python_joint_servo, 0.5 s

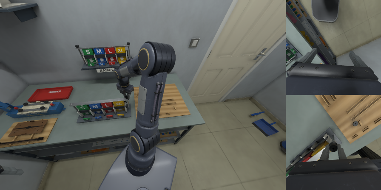R joints 26 6 -8 110 -19 54 -114, 325 -435 181, 0 0 -100, -100 0 0, 26. L joints -15 12 2 98 -20 77 23, 409 175 302, 0 0 -100, 0 100 0, 110. Torso joints 566. Base. Head -63 49. Camera 7 -70 737, 29 -59 -75, -89 -45 0
right.servo_j([0.455, 0.106, -0.141, 1.918, -0.340, 0.944, -1.988])
right.gripper.move(0.026)
left.servo_j([-0.268, 0.213, 0.043, 1.706, -0.350, 1.349, 0.410])
left.gripper.move(0.110)
torso.move(0.566)
base.move(0.000, 0.000, 0.000)
head.move(-1.106, 0.854)

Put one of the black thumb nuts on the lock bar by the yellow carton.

right.servo_j([0.437, 0.118, -0.165, 1.923, -0.338, 0.927, -1.698])
right.gripper.move(0.020)
head.move(-1.104, 0.854)
